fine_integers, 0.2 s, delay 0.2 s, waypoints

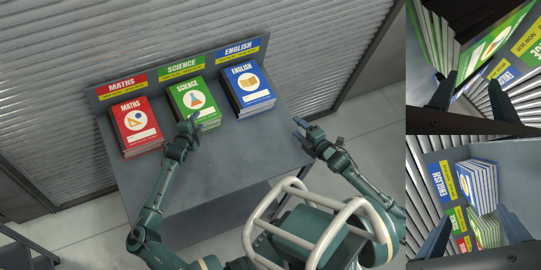R 477 -297 1023, 93 16 -34, -33 -5 -94, 66. L 643 17 993, 64 -64 -42, 57 4 82, 46. Base. Camera -15 287 2302, 41 -18 -90, -37 -93 2
47672,-29689,102330,-15527,13088,-9129,6592,64320,1745,99264,16411,11665,2212,4591,0,0,0

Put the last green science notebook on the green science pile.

47746,-29644,102420,-15526,13087,-9130,6686,60857,7957,99716,15029,11385,3337,6591,27,33,8
